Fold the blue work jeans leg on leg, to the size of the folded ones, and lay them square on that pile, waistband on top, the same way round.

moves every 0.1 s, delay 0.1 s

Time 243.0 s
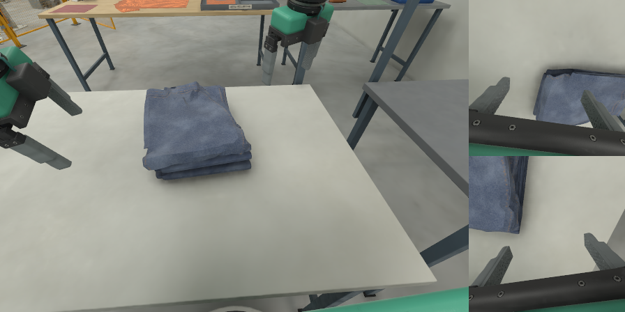C547 R530559367496599514584496554108e610507309 L429564322516596523479481596106e347525254 E493546

L487491494497500500500
L491493495498500500500
hold
L499498499
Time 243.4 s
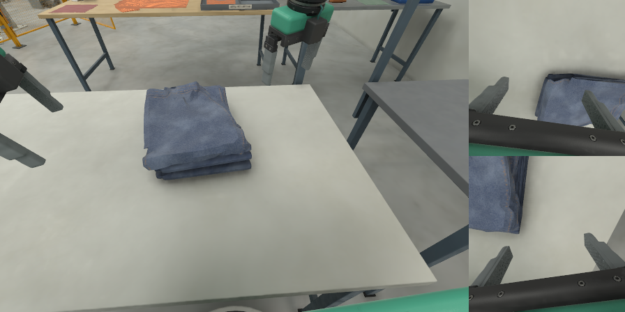C547 R530559367496599514584496554108e610507309 L423561320517597520478484596109e345528250 E493546

hold
hold
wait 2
L501498499
hold
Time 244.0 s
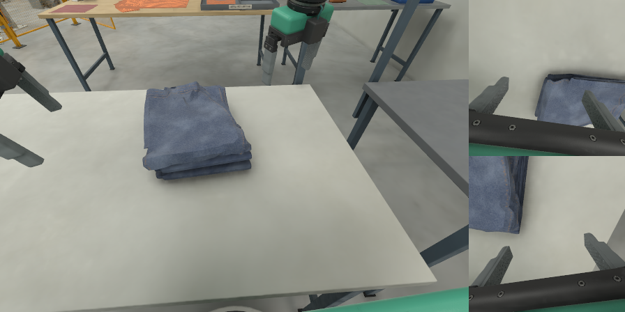C547 R530559367496599514584496554108e610507309 L423561320517597520478484596109e345528250 E493546

L501498499
hold
hold
hold
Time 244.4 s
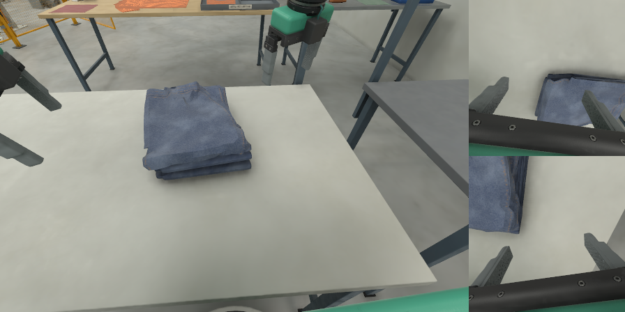C547 R530559367496599514584496554108e610507309 L423560320517597520478484596109e345528250 E493546

hold
hold
hold
hold
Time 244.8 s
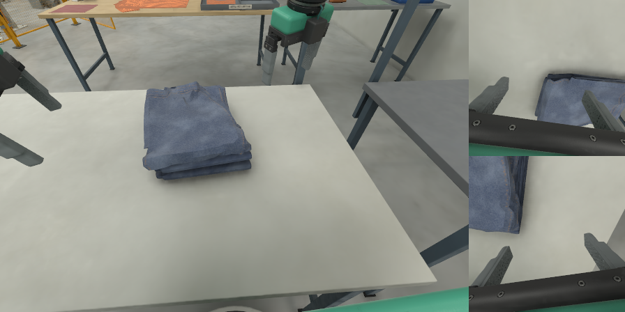C547 R530559367496599514584496554108e610507309 L423560320517597520478484596109e345528250 E493546

done
